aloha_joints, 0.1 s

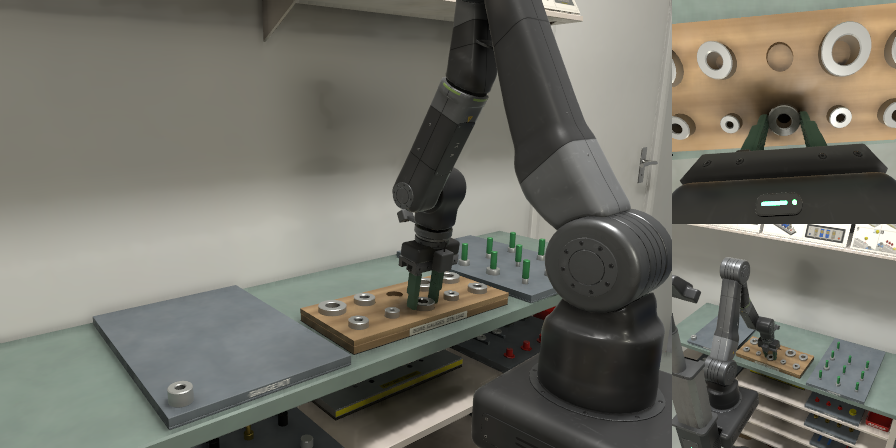R joints 1 35 117 -2 20 6, 424 -75 42, 14 -1 -99, -9 -100 0, 45. Torso joints 501. Base. Camera -213 694 420, 74 -64 -23, -65 -76 0
[0.021, 0.608, 2.037, -0.028, 0.355, 0.098, 0.41, 0.501, 0.000, 0.000, 0.000]

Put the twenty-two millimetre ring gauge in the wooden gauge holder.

[0.022, 0.612, 2.035, -0.028, 0.354, 0.097, 0.50, 0.501, 0.000, 0.000, 0.000]
